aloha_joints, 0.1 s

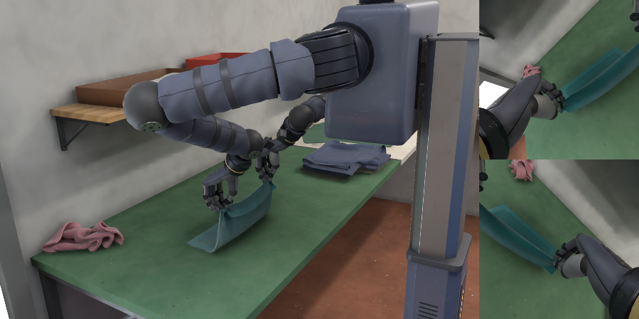R joints 49 49 -91 128 12 -76 85, 403 -137 139, -1 0 -100, 100 8 -1, 0, tips 16 46 122, 21 58 126, 4 54 124, -13 51 121, -28 53 109. L joints 79 32 -124 124 18 -73 110, 409 89 139, 0 0 -100, -99 13 0, 0, tips 17 -46 122, 21 -58 126, 5 -54 124, -12 -51 122, -28 -53 109. Torso joints 849. Base. Camera -252 993 647, 53 -79 -32, -84 -54 -5
[1.376, 0.566, -2.169, 2.168, 0.307, -1.269, 1.919, 0.00, 0.017, -0.046, 0.122, 0.021, -0.058, 0.126, 0.005, -0.054, 0.124, -0.012, -0.051, 0.122, -0.028, -0.053, 0.109, 0.848, 0.850, -1.588, 2.227, 0.201, -1.335, 1.480, 0.00, 0.016, 0.046, 0.122, 0.021, 0.058, 0.126, 0.004, 0.054, 0.124, -0.013, 0.051, 0.121, -0.028, 0.053, 0.109, 0.849, 0.000, 0.000, 0.000]

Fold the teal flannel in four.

[1.323, 0.562, -2.186, 2.173, 0.247, -1.296, 1.946, 0.00, 0.021, -0.080, 0.099, 0.020, -0.033, 0.114, 0.005, -0.044, 0.119, -0.012, -0.051, 0.122, -0.028, -0.053, 0.109, 0.798, 0.848, -1.610, 2.230, 0.133, -1.336, 1.507, 0.00, 0.021, 0.081, 0.099, 0.020, 0.033, 0.114, 0.005, 0.046, 0.119, -0.013, 0.052, 0.121, -0.028, 0.053, 0.109, 0.849, 0.000, 0.000, 0.000]
